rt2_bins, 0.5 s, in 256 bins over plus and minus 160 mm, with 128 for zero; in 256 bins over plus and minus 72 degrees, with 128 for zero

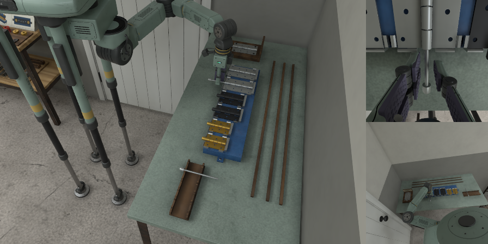R 649 92 48, -1 0 -100, -15 -99 0, 20. Base. Camera 646 -913 869, -11 66 -75, 99 16 0

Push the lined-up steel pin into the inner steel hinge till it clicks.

0 75 136 127 128 128 128 213 128 128 128
